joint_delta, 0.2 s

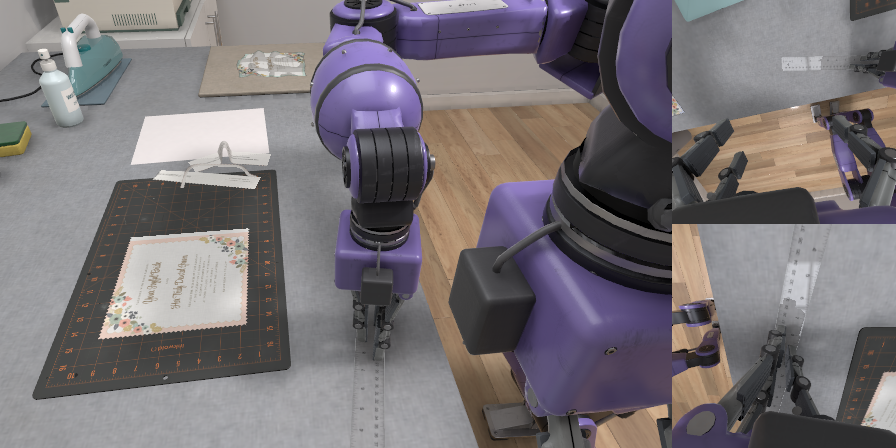R joints 119 34 -77 97 -93 88 -169, 524 127 801, 0 0 -100, 98 -21 0, 8. L joints 140 110 -87 114 109 -100 34, 485 372 1003, 0 0 -100, 0 -100 0, 128. Torso joints 285. Camera 617 496 1286, -10 -77 -64, -99 12 1

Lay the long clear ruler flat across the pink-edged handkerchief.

R496498499508495499550501 L500500500499500500499500
